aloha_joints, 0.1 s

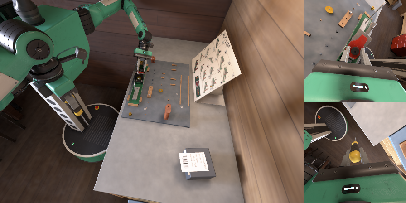R joints 116 60 -78 127 -56 108 5, 376 -255 335, -1 1 -100, 94 -35 -1, 28. L joints 94 83 -111 130 115 -42 155, 423 244 81, 12 -70 -70, -83 -45 32, 33. Torso joints 617. Base. Camera 694 -435 716, -15 57 -81, 95 31 4
[1.642, 1.440, -1.930, 2.260, 2.003, -0.731, 2.699, 0.30, 2.033, 1.051, -1.359, 2.221, -0.986, 1.882, 0.079, 0.26, 0.617, 0.000, 0.000, 0.000]

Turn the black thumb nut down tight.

[1.638, 1.440, -1.928, 2.256, 2.021, -0.730, 2.675, 0.00, 2.034, 1.051, -1.359, 2.221, -0.985, 1.882, 0.079, 0.00, 0.617, 0.000, 0.000, 0.000]
